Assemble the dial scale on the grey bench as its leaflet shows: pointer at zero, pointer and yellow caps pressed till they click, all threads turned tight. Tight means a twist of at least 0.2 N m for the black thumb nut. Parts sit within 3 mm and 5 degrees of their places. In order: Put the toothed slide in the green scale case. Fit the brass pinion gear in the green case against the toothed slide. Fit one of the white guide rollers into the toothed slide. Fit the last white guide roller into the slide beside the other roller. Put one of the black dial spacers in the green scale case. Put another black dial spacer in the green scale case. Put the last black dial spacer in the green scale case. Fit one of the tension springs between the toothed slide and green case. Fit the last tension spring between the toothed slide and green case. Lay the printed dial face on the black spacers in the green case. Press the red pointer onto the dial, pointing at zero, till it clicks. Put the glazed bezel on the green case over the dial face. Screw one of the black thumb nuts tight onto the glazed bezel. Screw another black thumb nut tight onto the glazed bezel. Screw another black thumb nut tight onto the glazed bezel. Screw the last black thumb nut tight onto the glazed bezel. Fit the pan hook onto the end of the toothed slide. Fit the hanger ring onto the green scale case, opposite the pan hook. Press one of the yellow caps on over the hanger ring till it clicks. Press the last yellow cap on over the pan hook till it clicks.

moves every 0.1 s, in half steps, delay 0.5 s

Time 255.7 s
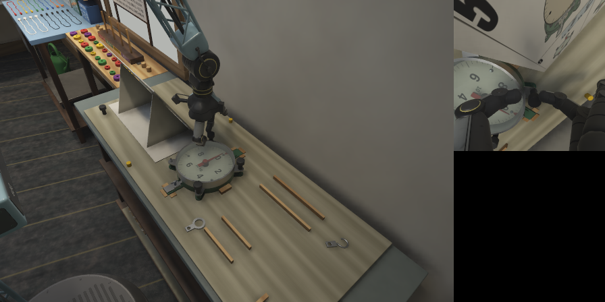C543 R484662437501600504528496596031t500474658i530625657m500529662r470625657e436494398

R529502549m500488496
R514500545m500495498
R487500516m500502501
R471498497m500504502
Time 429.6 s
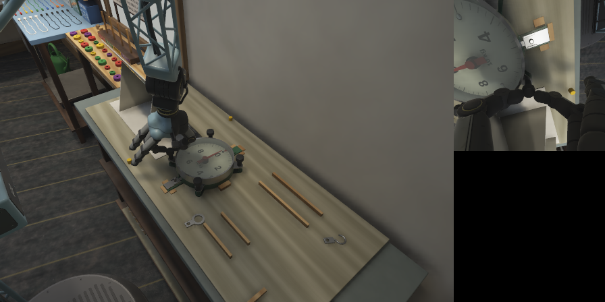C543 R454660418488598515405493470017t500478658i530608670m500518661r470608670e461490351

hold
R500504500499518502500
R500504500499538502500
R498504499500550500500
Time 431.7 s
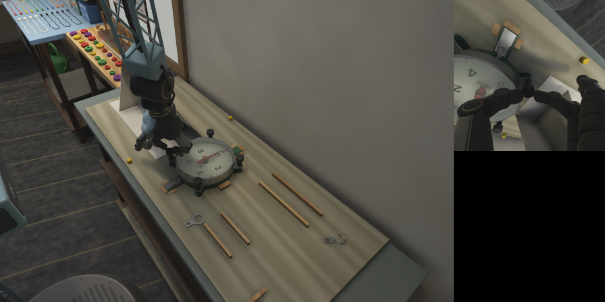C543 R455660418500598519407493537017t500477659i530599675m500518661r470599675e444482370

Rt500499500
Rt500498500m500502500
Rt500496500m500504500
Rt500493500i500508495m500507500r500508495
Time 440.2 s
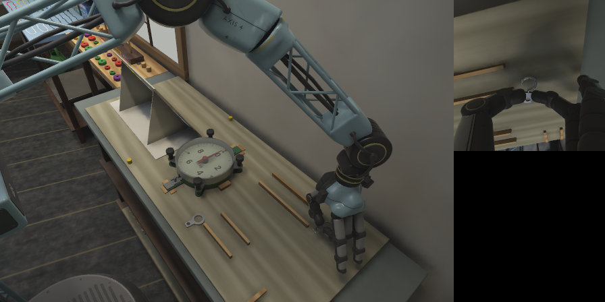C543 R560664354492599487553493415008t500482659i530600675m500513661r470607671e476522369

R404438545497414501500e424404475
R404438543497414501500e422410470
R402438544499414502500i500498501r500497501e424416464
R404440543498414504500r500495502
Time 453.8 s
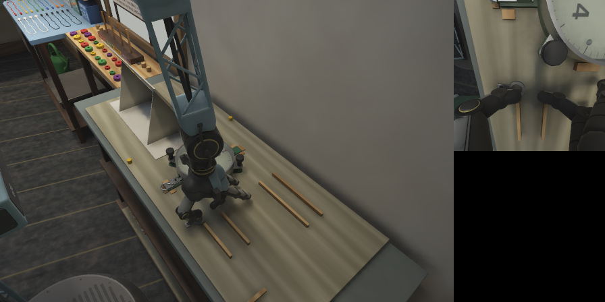C543 R486672367500600500581500558027t500473658i530625657m500524660r470623658e460491357

R490502472
R486502470500502500500t500499501
R487502473
R490502476t500498502
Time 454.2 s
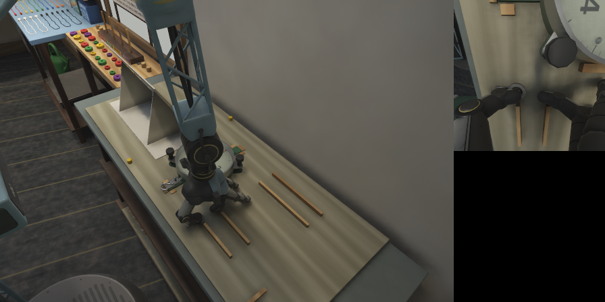C543 R486675367500600500581500558027t500474657i530625657m500524660r470623658e462493357

Rt500497502
R496500494t500497503
R499488502t500496503
R499472502
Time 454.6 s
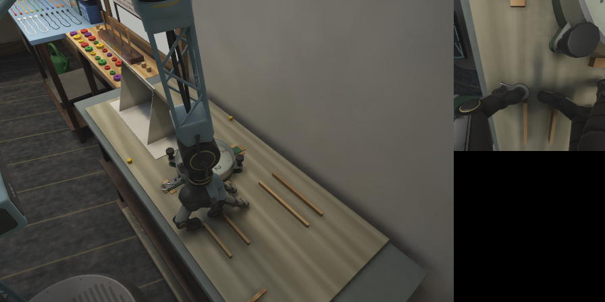C543 R484675361500600500582500558026t500475656i530625657m500524660r470623658e462492353

R501466503t500499501
R501470503t500501499
R501484503
hold
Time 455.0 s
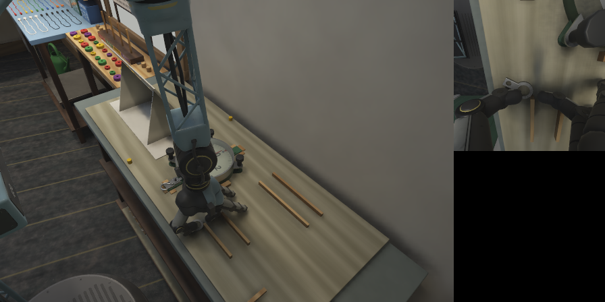C543 R483675359500600500582500558027t500474657i530625657m500524660r470623658e462491352

hold
hold
hold
R498496499501512498500t500497500m500504500
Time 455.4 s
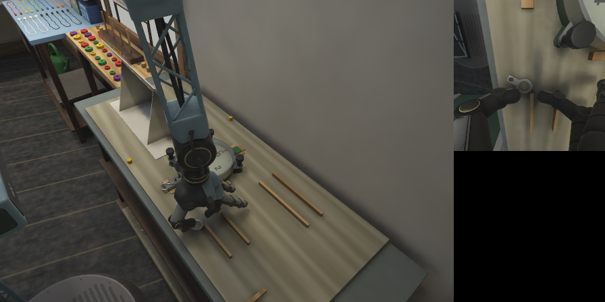C543 R483669359500600500582500558028t500472659i530625657m500524660r470623658e458486351

R498492499502528496500t500495500m500506500
R496492498502548494500m500505500
R494496498503566493500
R494498498502576494500
R494500498501580498500
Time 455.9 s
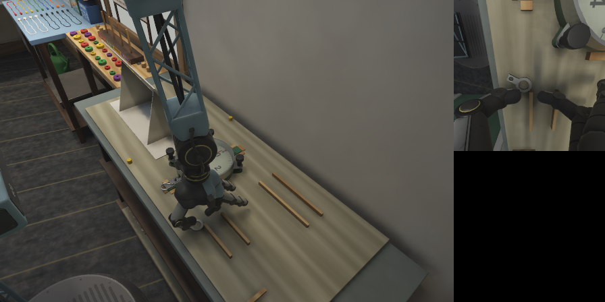C543 R483668360500600500582500557028t500473658i530625657m500524660r470623658e457486351

R496500498500582500500
R496500498500582500500
R496500498500582500500
R494500498500582500500
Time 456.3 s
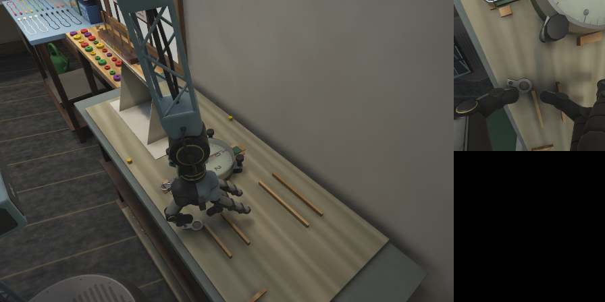C543 R483667359505600501598495521038t500469658i530625657m500530660r470623658e455485353

R496500498498580499500
R496502498498580499500
R496508498500576500500
R496516498500568500500
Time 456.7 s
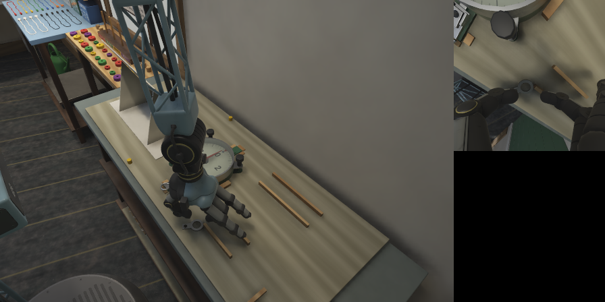C543 R482667359505600499592495462038t500468658i530625657m500530660r470623658e453485360

R497516497500552500500
R497514501500536500500
R498514499500522500500
R501514498500512500500
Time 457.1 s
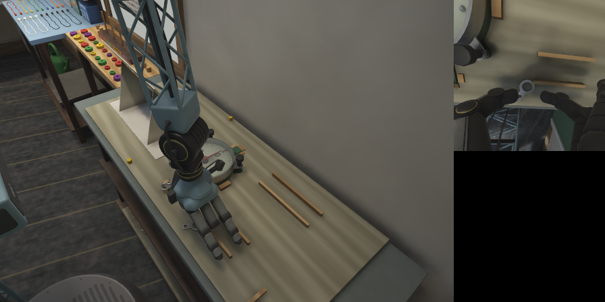C543 R481667358503600496554495416038t500468658i530625657m500530660r470623658e451487369

hold
R500502500500502500500
hold
hold
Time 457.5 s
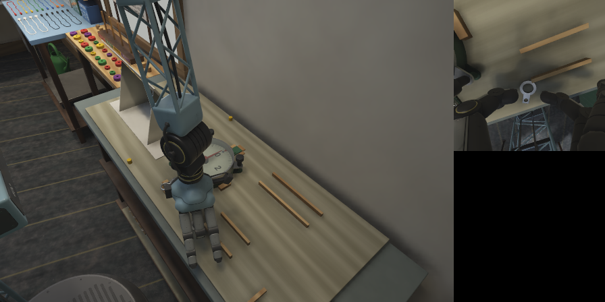C543 R480670358502600495524495403038t500468658i530625657m500530660r470623658e451489372

hold
hold
R500512500
R499522502t500504500m500498500
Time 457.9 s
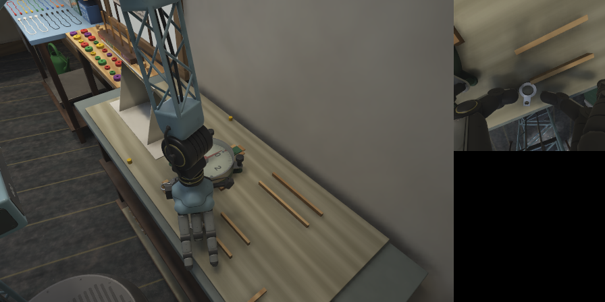C543 R480672358501600495518495402038t500468658i530625657m500530660r470623658e453491373

R499518502t500507500m500495500
hold
R498500499t500504500m500495500
Rt500502500m500495500
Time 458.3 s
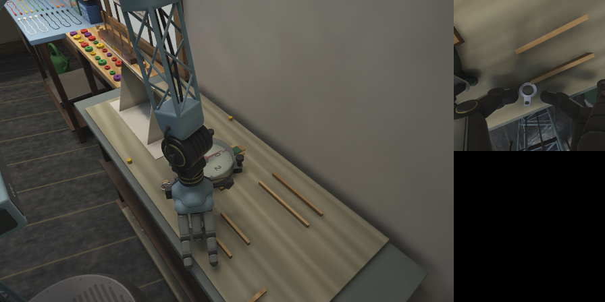C543 R480673358501600495518495402038t500468658i530625657m500530660r470623658e454492373

Rt500497500m500499500
R500500500t500501498i500497503m500495497r500499500
Rt500504497i500494505m500490495r500496503
Ri500493506r500493506
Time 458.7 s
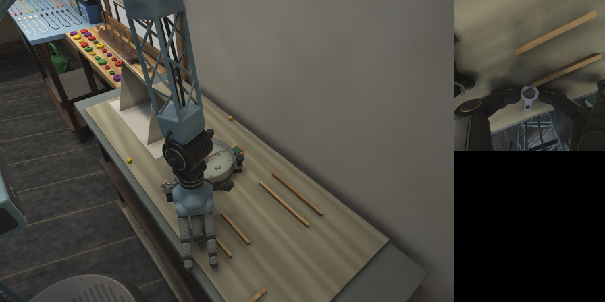C543 R480675358501600495518495402028t500474658i530625657m500526660r470623658e456493372

Rt500507497i500492506m500489495r500494504
Rt500508497i500492506m500488495r500496503
Ri500492506m500487495r500496503
Rt500509496i500492505m500486494r500492505
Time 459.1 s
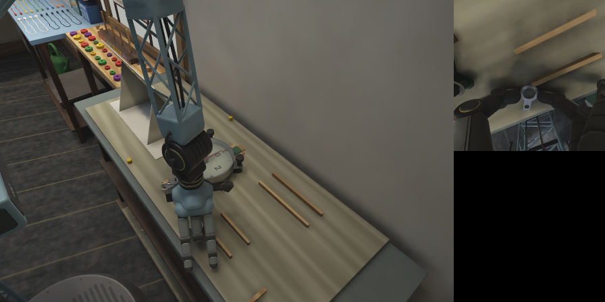C543 R480675358501600495518495402028t500473658i530623659m500524659r470619662e456493371

R500496500i500492505r500494504
R501482503i500492505
R503464508i500492505r500496502
R508444523500496500500i500492505
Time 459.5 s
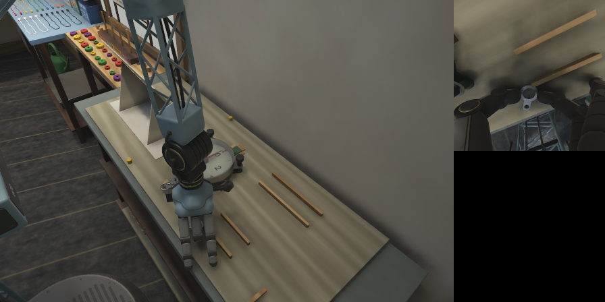C543 R480675358501600495518495402027t500473658i530613666m500524660r470613667e456493371

R515432543500490500500i500492504r500496502e422464558
R526428567498484499500r500496502e419462553
R533432587497480501500r500495502e427472550
R541452604497476501500i500497501e441494558
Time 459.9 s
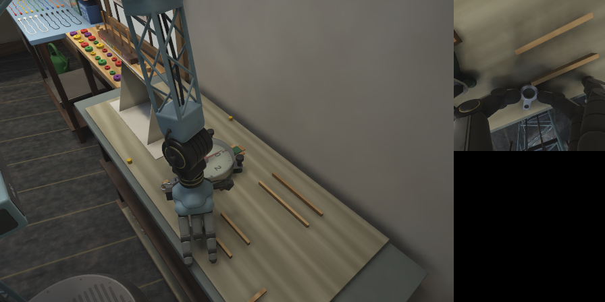C543 R480672359501600495518495402027t500473658i530604672m500524660r470606671e452491374

R543476615499474502500r500496502e461516564
R545494622500474500500r500496502
R547502621500474500500
R545504621500472500500
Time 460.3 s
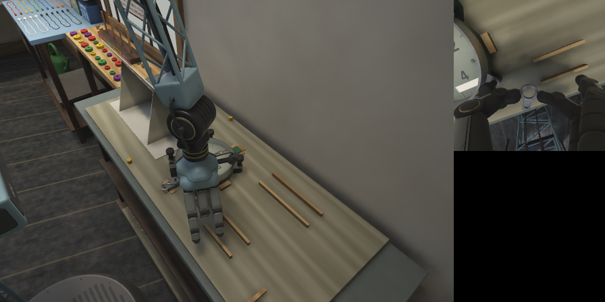C543 R485657372502600495528495404027t500473658i530596676m500524660r470600674e436483384

R545506621501472498500
R545506621503474499500
R543508615503474499500
R540512603503476499500
